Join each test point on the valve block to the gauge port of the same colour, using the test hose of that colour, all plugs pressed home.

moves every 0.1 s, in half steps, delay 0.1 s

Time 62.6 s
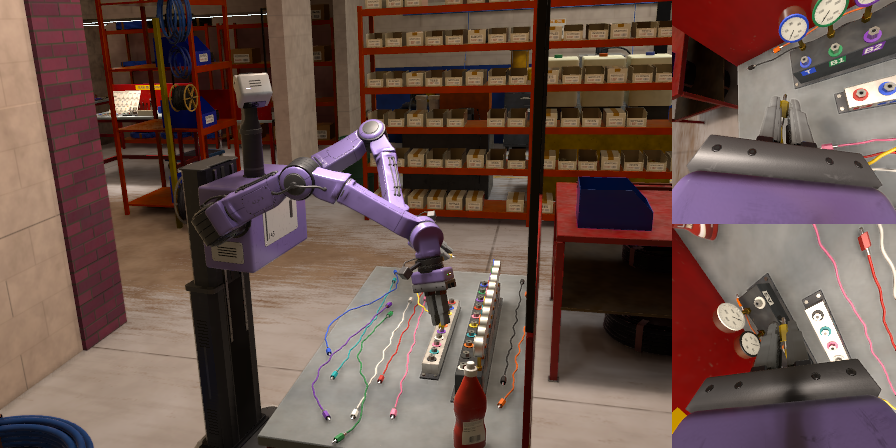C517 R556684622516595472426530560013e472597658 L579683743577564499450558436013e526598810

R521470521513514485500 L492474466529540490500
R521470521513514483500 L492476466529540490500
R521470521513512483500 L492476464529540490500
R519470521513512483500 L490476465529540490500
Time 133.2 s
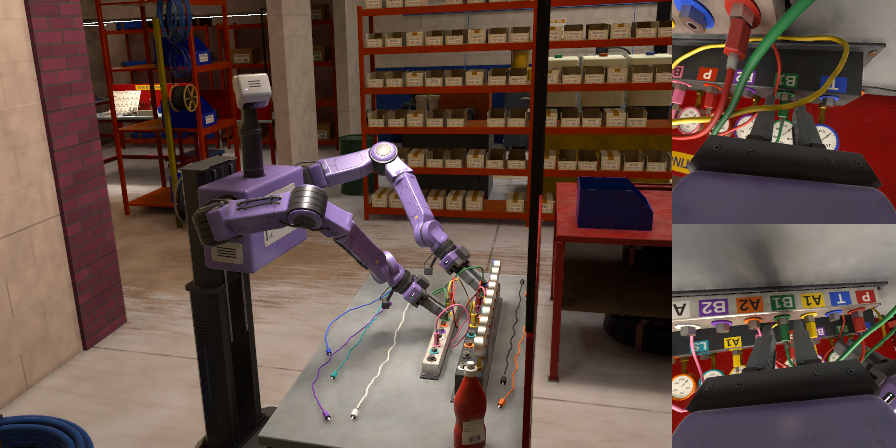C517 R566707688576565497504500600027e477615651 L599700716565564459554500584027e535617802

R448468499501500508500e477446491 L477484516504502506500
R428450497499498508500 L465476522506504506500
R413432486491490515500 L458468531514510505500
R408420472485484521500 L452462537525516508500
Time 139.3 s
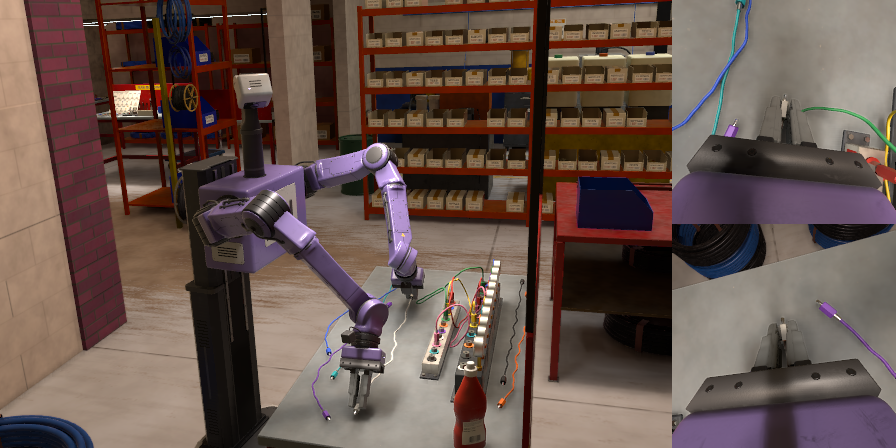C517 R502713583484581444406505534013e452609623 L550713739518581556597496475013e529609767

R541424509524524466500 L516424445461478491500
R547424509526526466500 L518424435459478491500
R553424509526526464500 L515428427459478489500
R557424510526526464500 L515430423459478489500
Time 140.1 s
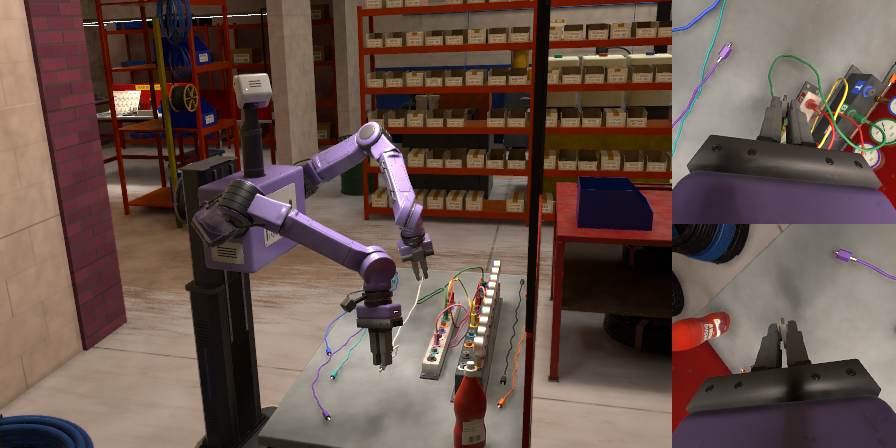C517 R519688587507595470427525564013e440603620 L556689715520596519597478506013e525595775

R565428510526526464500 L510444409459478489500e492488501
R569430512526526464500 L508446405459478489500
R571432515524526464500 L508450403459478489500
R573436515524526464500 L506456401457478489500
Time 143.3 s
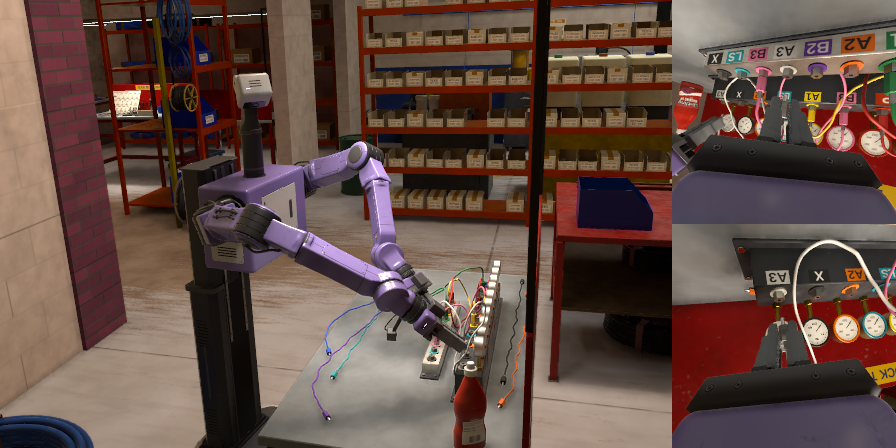C517 R564691604576564497504500600013e449617619 L558698659557565450567498574013e517606748

R498530500 L496530502
R500530500 L498532500
R500528500 L500528500
R500522500 L500524500
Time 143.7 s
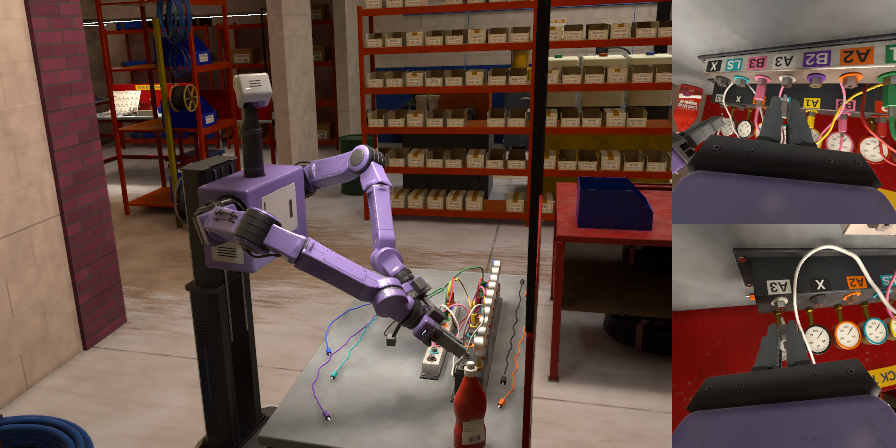C517 R564695604577564497504499600013e449621618 L558703659557564449567499574013e518610748

R500520500 L500520502
R500518500 L500518502
L500514502
R500512500500500502500 L500512500502500502500
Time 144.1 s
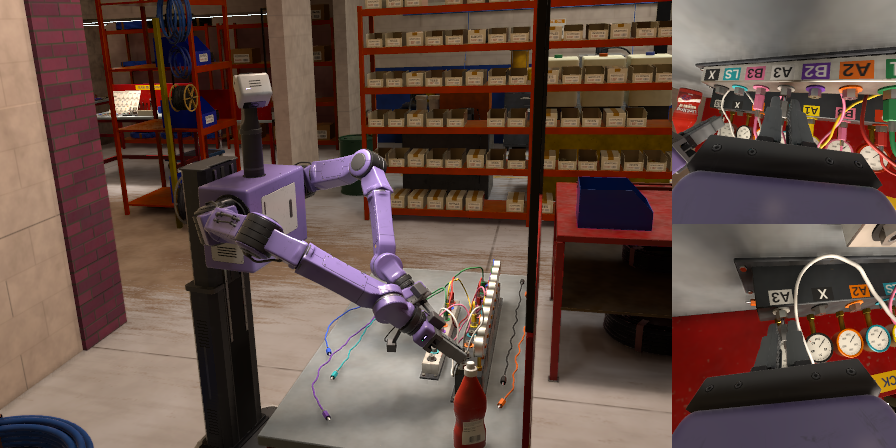C517 R564698604577564497504499600013e449622618 L558706659558564449567498574013e519612747

hold
hold
hold
R500516500500500504500 L500516502502500504500
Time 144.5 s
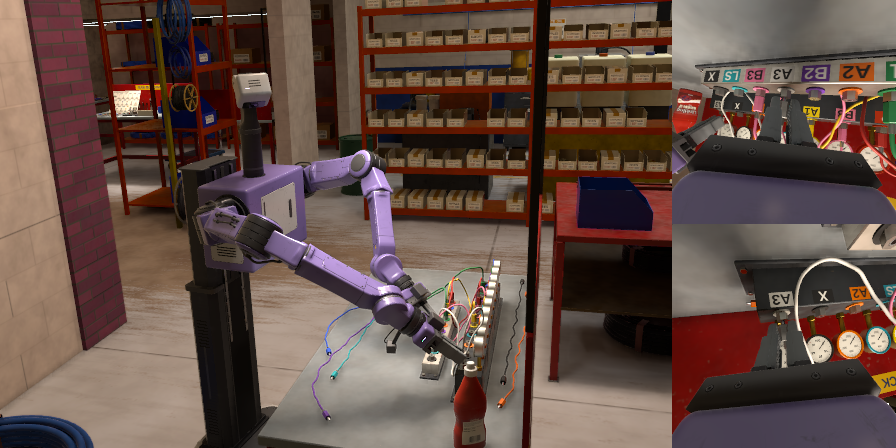C517 R564698604577563497504499600013e450623618 L558706659558564449567498574013e519613747

R500526500 L500524502
R500536498500500506500 L500532502504500506500
R500542498501500508500 L502538502
R502542498 L502538502
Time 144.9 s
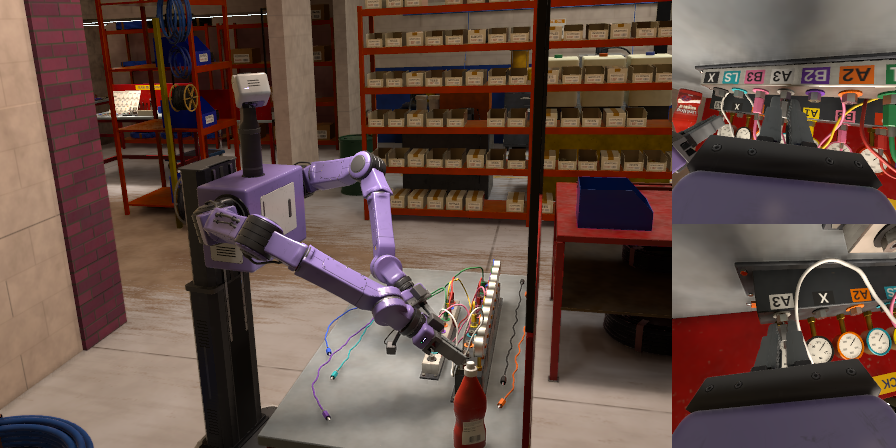C517 R564700604577563497505500600013e450625619 L558708659558564449567499574013e519614747

hold
hold
hold
R500518498500498506500 L500516500504500504500
R500504500500498502514 L500504500504500502514
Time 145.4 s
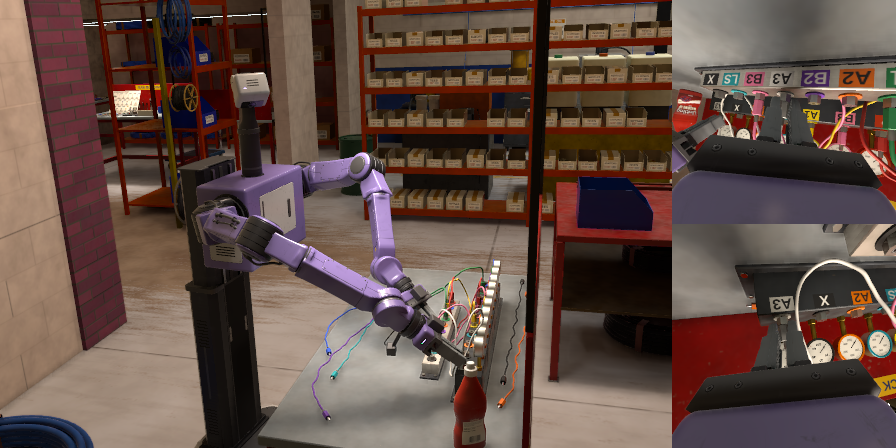C517 R564700604577563496505500600013e451625619 L558708659558563448567499574013e519615747

R500502500 L498502500502500502500
hold
hold
R496492502 L496494504
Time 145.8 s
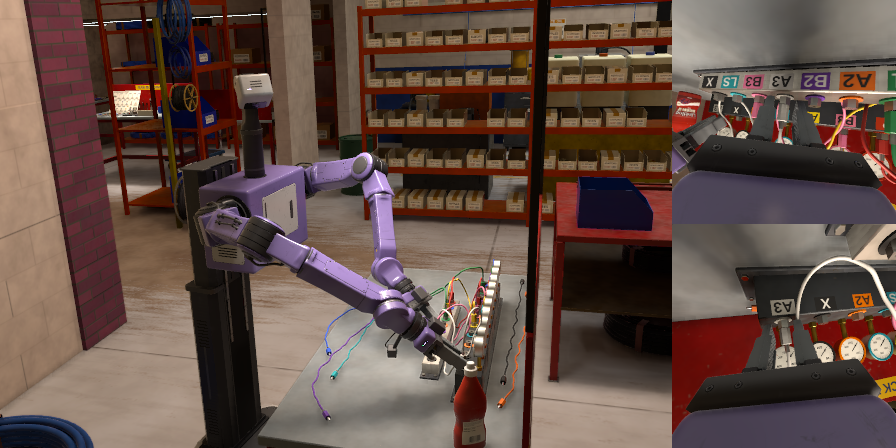C517 R564701603577564497504500600027e450624618 L558708659557564449567499574027e519614747

R492494501500500504500 L496496506502500504500
R484492499500500506500 L491494509504500506500
R468482500 L481484517
R454472503500500504500 L472476526504502502500
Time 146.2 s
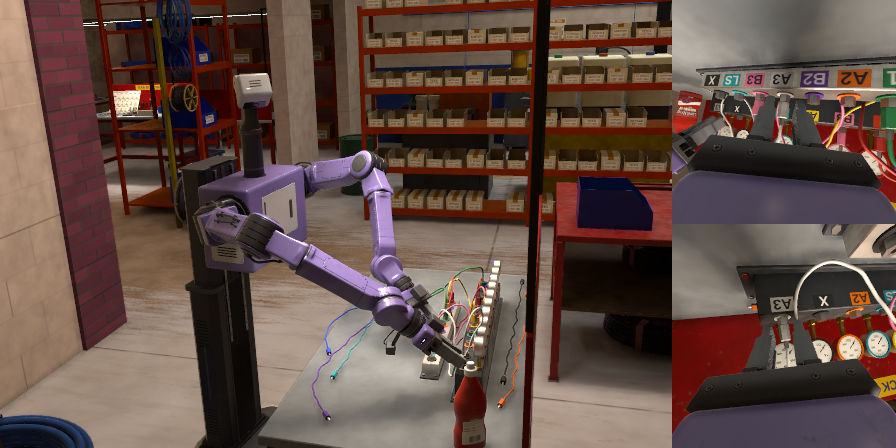C517 R563699604576565497504500600027e449620618 L557707660556566450567499574027e519611748

R444462500494494506500 L466470534508504501500
R438456496489488511500 L464466538516510503500
R437452488479478515500e441458486 L465464542524514504500
R437448484475472520500 L469462544530520504500
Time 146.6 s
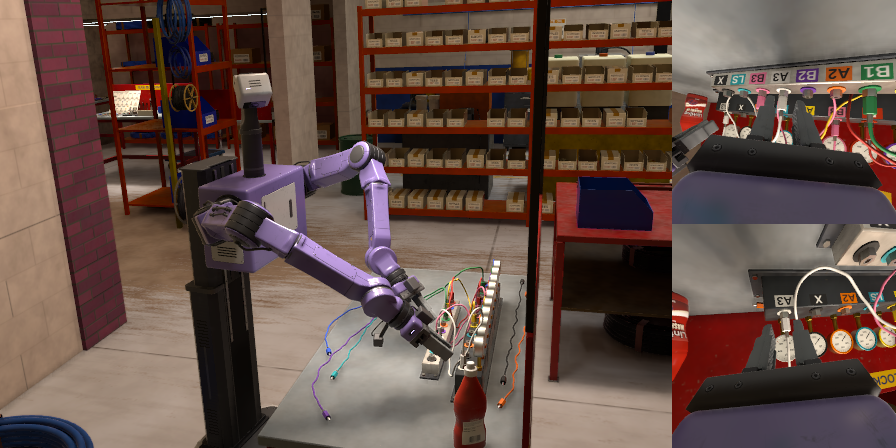C517 R555694604574567497501503600027e443613617 L553703665554568451569497572027e518605750

R440446478471468522500 L471460548534522506500
R444442472470468524500 L477456550536522506500
R452444465468466524500 L481454551536522506500
R457444457468466524500 L485454551536522506500
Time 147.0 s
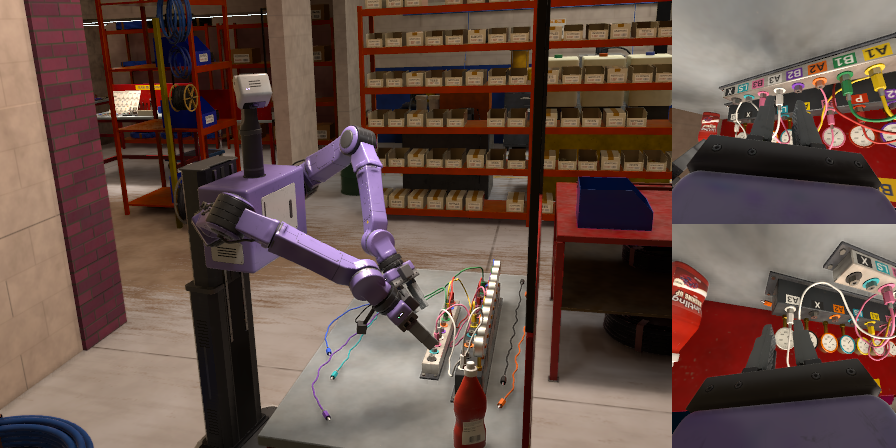C517 R545685600566575498484517597027e434608615 L548696673547578458577487562027e511592752

R466454444468466524500 L489456551537524508500
R476464433470468526500 L492458555537524508500
R491482424470468524500 L496462558537524508500
R501500422470468524500 L498468564537524508500
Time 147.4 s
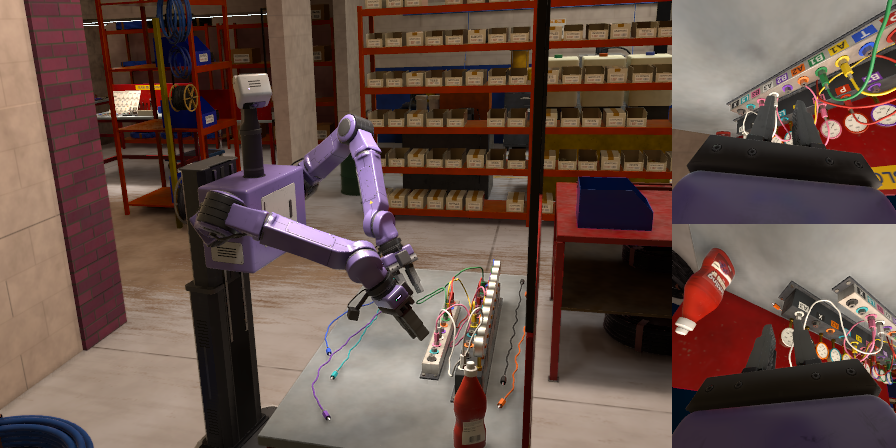C517 R538677590555584495460532586027e431607614 L545688682539587471586477546027e513586763

R491520428470468524500 L500478568537524508500
R474532440468468524500 L505488572537524508500
R451540459468468524500 L507502574537522508500
R434542476467466522500 L505512574536522506500e522512527
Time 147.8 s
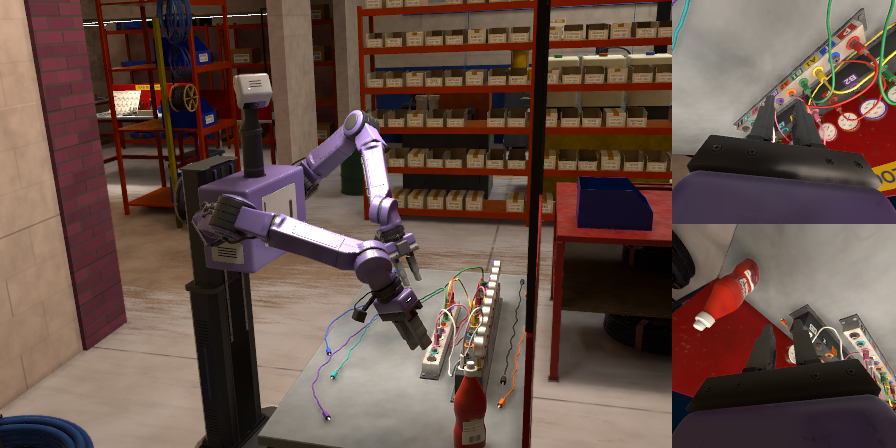C517 R536680579544589489441539571027e436610615 L546684693532593484592473529027e517586771

R425542489469468522500e457494489 L499520572536522506500
R422540497469468522500e451492489 L493526571536522506500
R422540503470468524500e451492491 L486528567536522506500
R422538505470468524500e453492493 L480530565536522506500
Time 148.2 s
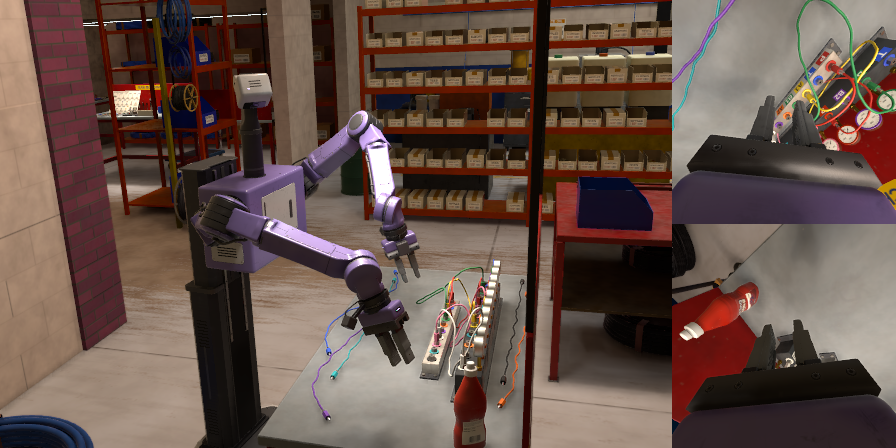C517 R524687576536591480424541550027e428609613 L545688705528596500595472511027e519588774

R422536507470468524500 L478530564536524506500
R422536507470468524500 L474532564536524506500
R422536507470468524500 L472532562536522506500
R424536509470466524500 L470532560536522506500
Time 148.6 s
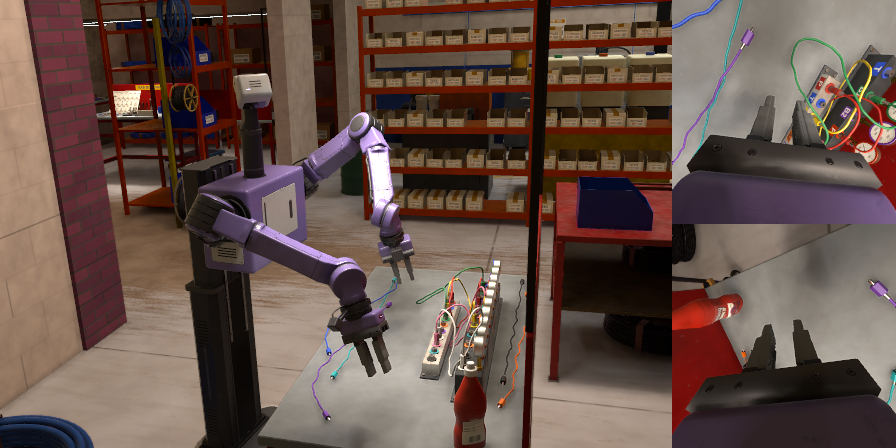C517 R511693577528591469411537528027e421607612 L542693716526595516596475492027e519588772

R424538509470466524500e458504495 L470534558536522506500
R426538509470468524500e458506495 L472534556536522506500
R427540511470468524500e462510495 L471538554536522506500
R431540511470468524500e468510496 L471540550536522506500
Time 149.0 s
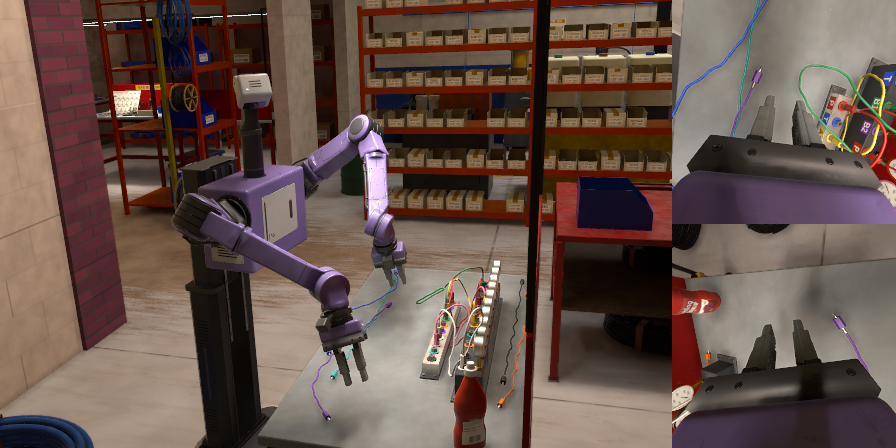C517 R499699579523588458404527504027e413608611 L537698725526591532595481476027e519590767

R437542512470468524500 L475542542536522506500
R445540514470468524500 L478542534534522506500
R455536513471470522500 L483538523532522506500
R465530512473472520500 L487534517530520506500e499540456
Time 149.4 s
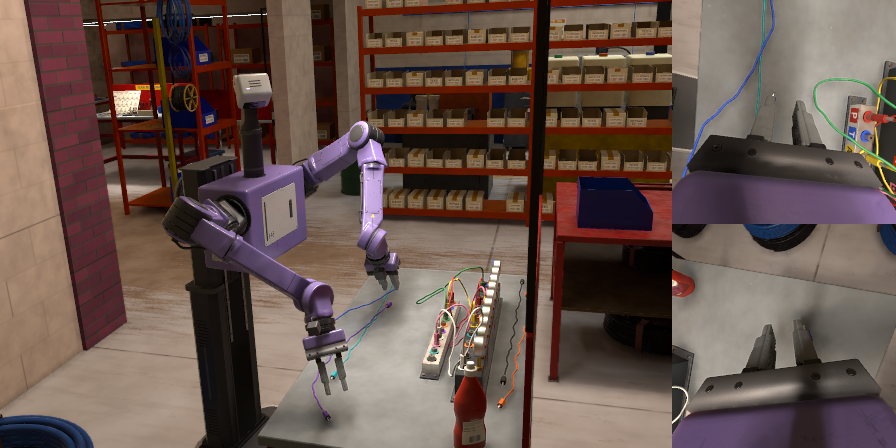C517 R488706581520582447402513482027e410609611 L532705732528584547592491461027e518595759

R475524510479478515500 L493526511524516504500
R482518507485484511500 L494518506518512503500
R490510503490490507500 L496512502
R494506500
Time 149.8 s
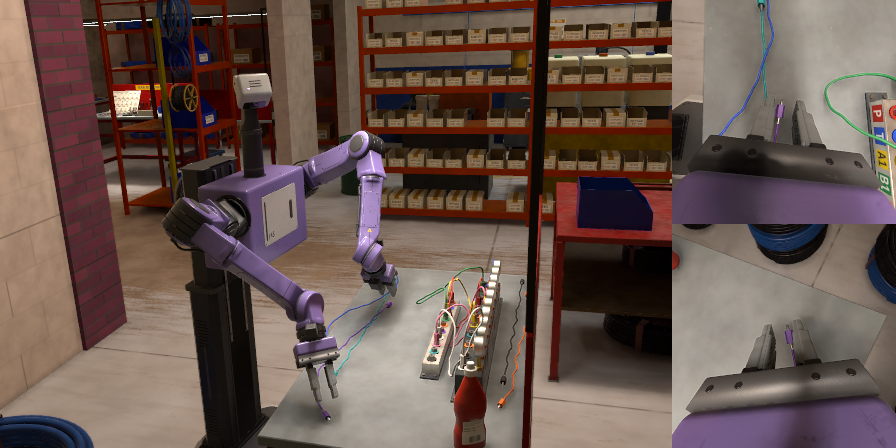C517 R484709582521578441405502470027e411610611 L531709734530578555588499452027e518600755

R496502500
hold
L500500502
hold
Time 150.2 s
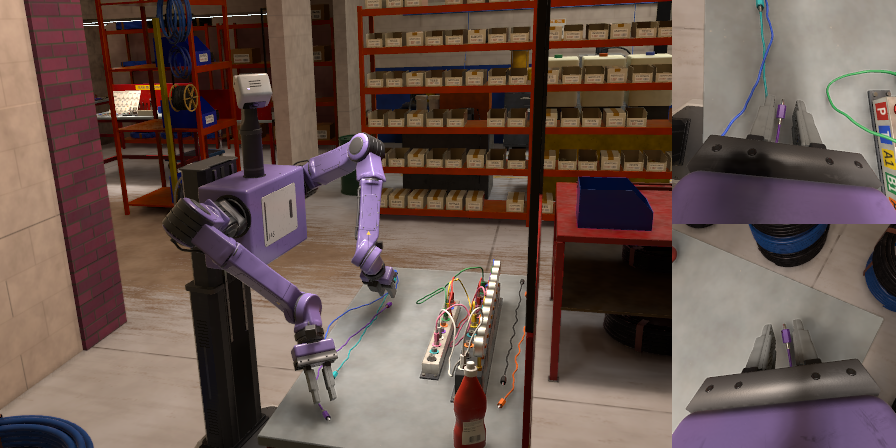C517 R483710582521577439405500468027e411610611 L531710734531577556587500451027e518600754

hold
R502510502500498500500 L502512502
R502522502 L502526502
R502536502500496500500 L502538502502498500500
R502542500498496500500e516524493 L502542500
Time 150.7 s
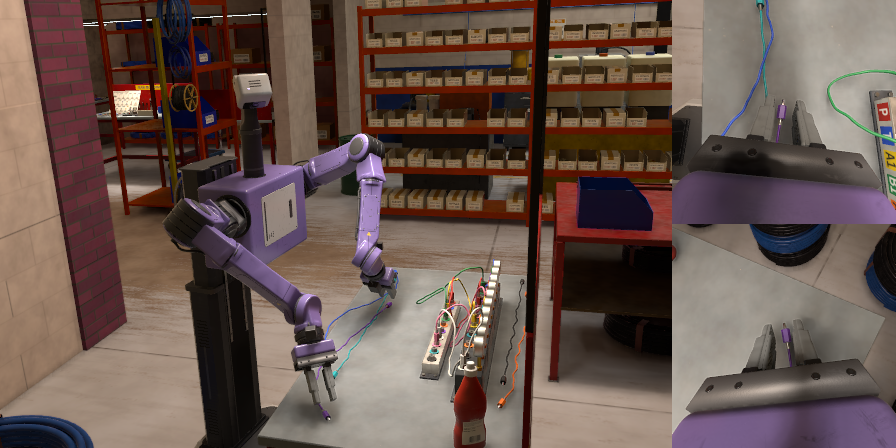C517 R484712582521577440406500467027e413611610 L531712734531577556587500451027e518603752

R500540500500496500500 L500538500
R500532502 L498532500
R500520500 L500520500
L500510500
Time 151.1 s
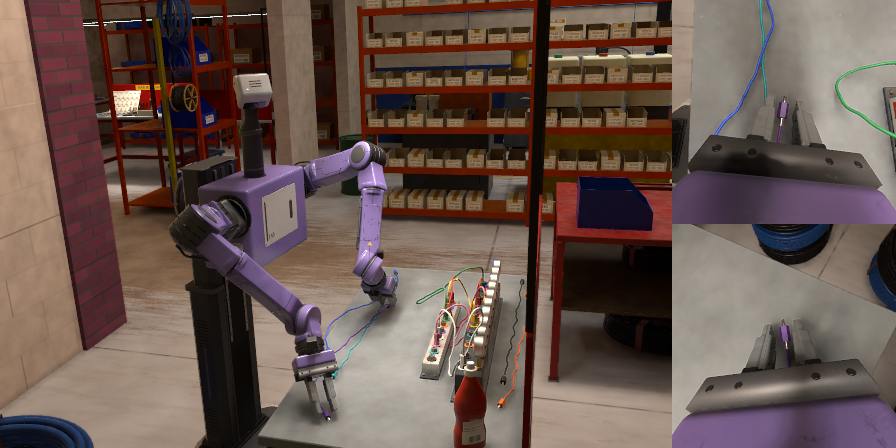C517 R484718582522577440406500465027e415614610 L531718734531576557588500452027e519607750

hold
R502502500500500500473 L500508500498500500473
hold
hold
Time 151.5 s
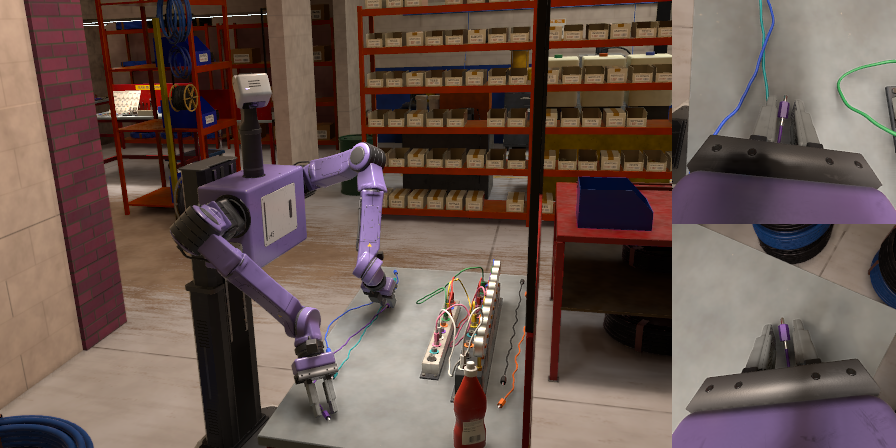C517 R483719583522577440406500465013e415615610 L531718734531576557588501452013e519607750

hold
R502502500
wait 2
R502490502 L506500498
R500474504502502500500 L512492493496498498500
R501452510508508495500 L517478485490494497500e507482522
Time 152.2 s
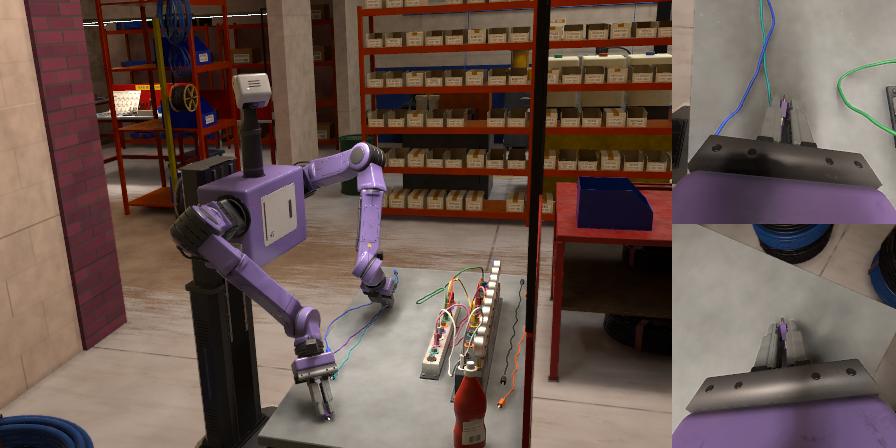C517 R483719583523577440406500465013e415615610 L531718734530576557588501452013e519607750

R503434518513514491500e452476507 L523464480482488495500
R510422533521522485500e450474509 L527448476476482494500
R521416547527528480500e461472511 L532442472469478492500
R534420560531532478500e483466513 L538440471465476492500
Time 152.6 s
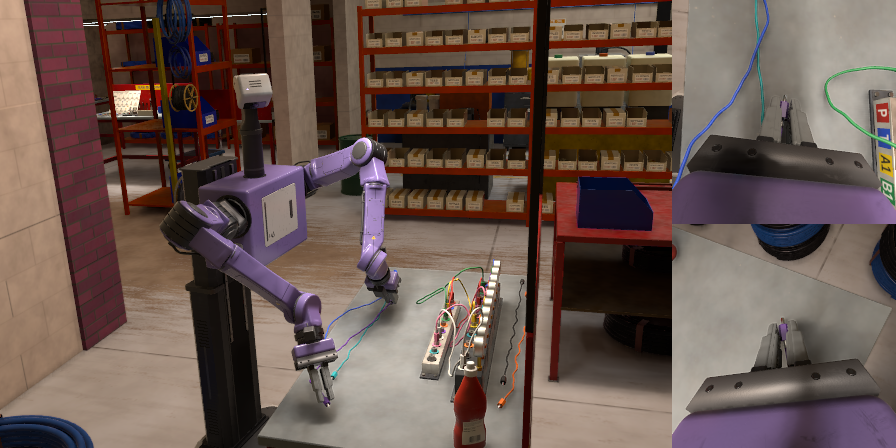C517 R484708586522580445404508473013e407610611 L535712731529581551591493459013e520601756

R545426569533534478500e501466512 L544442471463476490500
R553436575533534478500e515468511 L546442473463476490500
R559442580533532478500e527470510 L548442475465476490500
R562446582532532476500 L551444477465474492500
